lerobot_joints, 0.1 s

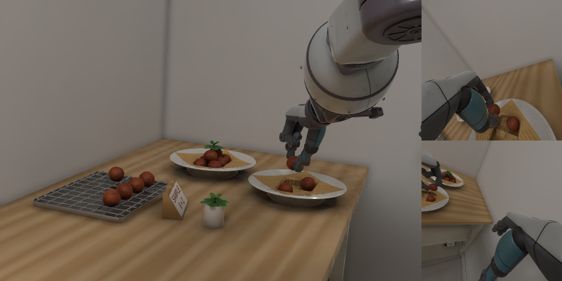R joints 34 -23 -32 136 -37 -115 4, 504 63 141, 0 0 -100, 100 0 0, 119, tips 21 -14 152, 30 130 154, 6 130 155. L joints -24 96 25 123 16 -27 77, 651 401 81, 33 -6 -94, -92 18 -34, 13, tips 22 -34 153, 23 -81 155, 9 -54 86. Torso joints 452. Base. Camera -319 1208 384, 84 -50 -22, -50 -86 6
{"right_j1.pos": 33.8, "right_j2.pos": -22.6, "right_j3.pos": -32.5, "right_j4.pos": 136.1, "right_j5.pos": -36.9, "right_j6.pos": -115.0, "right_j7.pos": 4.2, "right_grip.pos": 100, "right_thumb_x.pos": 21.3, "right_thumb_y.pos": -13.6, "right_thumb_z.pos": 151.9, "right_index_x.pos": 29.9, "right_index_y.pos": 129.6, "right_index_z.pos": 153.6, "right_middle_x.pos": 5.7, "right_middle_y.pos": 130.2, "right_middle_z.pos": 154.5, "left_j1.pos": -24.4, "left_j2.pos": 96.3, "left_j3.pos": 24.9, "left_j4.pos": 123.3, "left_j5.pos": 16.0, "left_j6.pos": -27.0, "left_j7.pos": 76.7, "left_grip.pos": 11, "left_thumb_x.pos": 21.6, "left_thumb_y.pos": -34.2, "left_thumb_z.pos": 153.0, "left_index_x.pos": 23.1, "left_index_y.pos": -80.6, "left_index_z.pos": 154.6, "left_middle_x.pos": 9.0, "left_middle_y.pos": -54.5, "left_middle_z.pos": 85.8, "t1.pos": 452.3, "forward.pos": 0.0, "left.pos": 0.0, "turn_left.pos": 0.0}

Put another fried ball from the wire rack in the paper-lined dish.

{"right_j1.pos": 33.8, "right_j2.pos": -22.6, "right_j3.pos": -32.5, "right_j4.pos": 136.1, "right_j5.pos": -36.9, "right_j6.pos": -115.0, "right_j7.pos": 4.2, "right_grip.pos": 100, "right_thumb_x.pos": 21.2, "right_thumb_y.pos": -13.5, "right_thumb_z.pos": 151.9, "right_index_x.pos": 30.0, "right_index_y.pos": 129.5, "right_index_z.pos": 153.6, "right_middle_x.pos": 5.7, "right_middle_y.pos": 130.2, "right_middle_z.pos": 154.5, "left_j1.pos": -25.6, "left_j2.pos": 96.6, "left_j3.pos": 25.4, "left_j4.pos": 123.0, "left_j5.pos": 14.5, "left_j6.pos": -26.8, "left_j7.pos": 78.2, "left_grip.pos": 0, "left_thumb_x.pos": 22.1, "left_thumb_y.pos": -38.0, "left_thumb_z.pos": 152.3, "left_index_x.pos": 23.9, "left_index_y.pos": -77.4, "left_index_z.pos": 154.2, "left_middle_x.pos": 8.9, "left_middle_y.pos": -54.5, "left_middle_z.pos": 85.6, "t1.pos": 452.3, "forward.pos": 0.0, "left.pos": 0.0, "turn_left.pos": 0.0}
